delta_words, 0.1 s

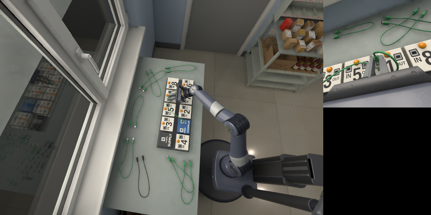R 58 1081 524, -72 68 10, 13 0 99, 15. Base. Camera 1935, -1 93 38, 100 1 0

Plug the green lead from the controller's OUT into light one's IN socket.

R down 7 away 1 close 15 B500500500
